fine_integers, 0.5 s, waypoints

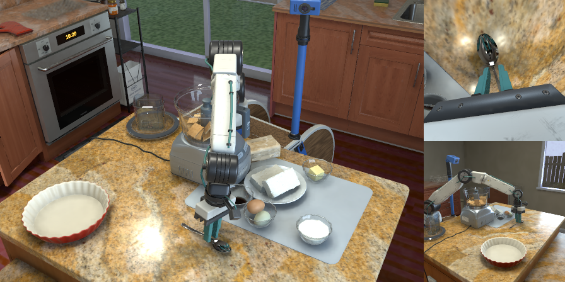R 865 412 944, 16 -6 -98, 98 -6 17, 19. Camera 1534 1024 1858, -62 -56 -55, -65 76 -3
86497,41195,94362,21737,20463,1202,1910

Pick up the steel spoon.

86548,41126,93841,21724,20459,1199,10
